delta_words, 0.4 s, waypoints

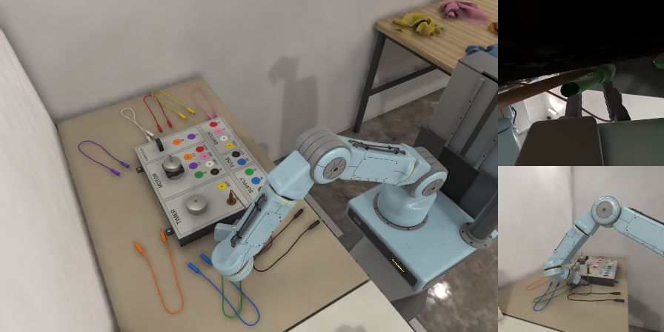R -17 893 571, 18 53 83, -98 1 21, 27. Base. Camera 918, -1 74 67, 100 2 0

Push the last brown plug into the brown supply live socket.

R right 1 down 9 away 3 tipaway 0 B500500500
